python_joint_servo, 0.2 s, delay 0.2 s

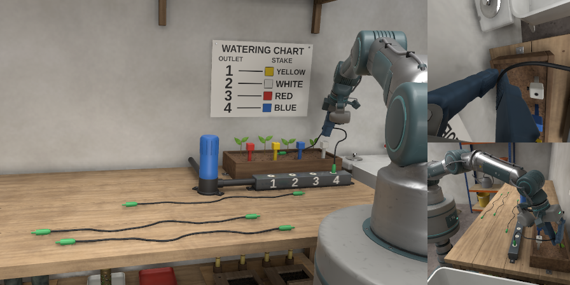R joints 24 69 36 10 51 -91, 844 -316 146, 44 -4 -90, -79 46 -40, 3. Torso joints 233. Base. Camera -401 451 405, 94 -25 -22, -25 -97 3
arm.servo_j([0.411, 1.197, 0.634, 0.183, 0.883, -1.580])
arm.gripper.move(0.003)
torso.move(0.233)
base.move(0.000, 0.000, 0.000)

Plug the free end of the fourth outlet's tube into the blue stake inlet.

arm.servo_j([0.459, 0.992, 0.883, 0.441, 0.991, -1.727])
arm.gripper.move(0.000)
